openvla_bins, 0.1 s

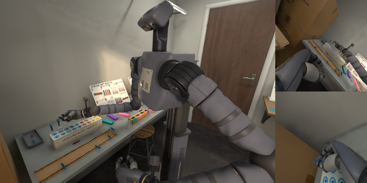R -505 183 816, -64 39 -66, -76 -14 64, 0, tips 14 37 125, 16 57 126, 7 44 71, -10 41 64, -21 40 58. L -55 292 546, -18 -8 98, 98 -10 18, 6, tips 15 -32 125, 15 -62 125, 7 -44 74, -10 -40 66, -21 -39 59. Base. Camera 603, 1 -95 -32

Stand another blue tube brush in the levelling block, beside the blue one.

128 131 129 128 128 128 0 128 128 128 128 128 128 128 128 128 128 128 128 128 128 128 128 128 128 128 128 128 18 128 128 128 128 128 128 128 128 128 128 128 128 128 128 128 128 128 128
